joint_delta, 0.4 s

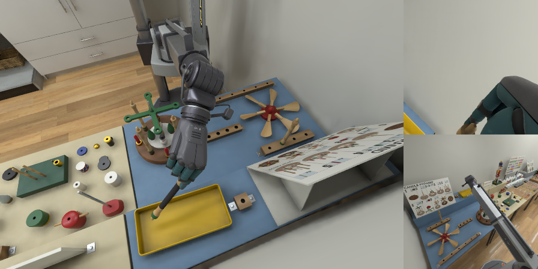R joints -12 112 296 -36 -56 6, 932 88 1128, 37 -46 -81, 92 10 37, 0, tips 15 32 122, 16 62 122, 7 33 70, -8 28 64, -17 31 56. Torso joints 470. Base. Camera 1079 142 1549, -53 0 -85, 7 100 -5

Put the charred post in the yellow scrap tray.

R503494502499509502499t501511497i502489497m500500500r500500498l500500501 B500500500
